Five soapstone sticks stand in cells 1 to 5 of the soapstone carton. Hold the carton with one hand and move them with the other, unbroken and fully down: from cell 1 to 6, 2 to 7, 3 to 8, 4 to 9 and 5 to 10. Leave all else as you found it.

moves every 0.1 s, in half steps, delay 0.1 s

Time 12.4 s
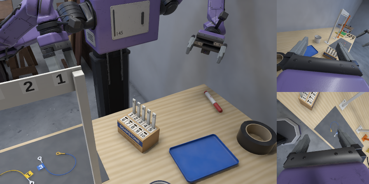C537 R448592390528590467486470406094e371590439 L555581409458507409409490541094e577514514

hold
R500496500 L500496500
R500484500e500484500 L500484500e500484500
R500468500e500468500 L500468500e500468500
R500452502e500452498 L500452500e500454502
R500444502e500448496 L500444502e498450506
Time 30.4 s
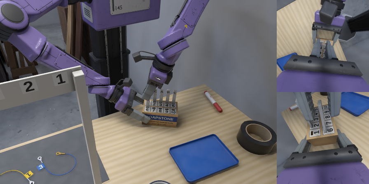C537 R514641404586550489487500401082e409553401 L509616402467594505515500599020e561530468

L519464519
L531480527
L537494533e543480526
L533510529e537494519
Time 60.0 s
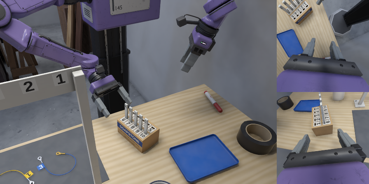C537 R485632399558550436426500433094e393552410 L542595414466594504513500599050e584514487

R494496506
hold
hold
hold
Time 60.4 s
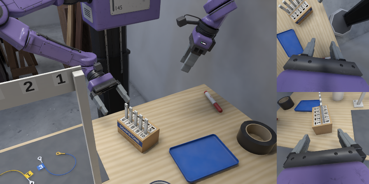C537 R484631400558550436426500433094e391551411 L542595414466594504513500599050e584514487

hold
hold
hold
hold
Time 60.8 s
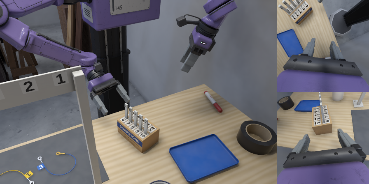C537 R484632400558550436426500433094e391551411 L542595414466594504513500599050e584514487

hold
hold
hold
hold
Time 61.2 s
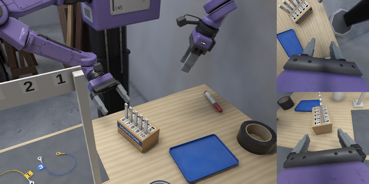C537 R484632400558550436426500433094e391551411 L542595414466594504513500599050e584514487

done
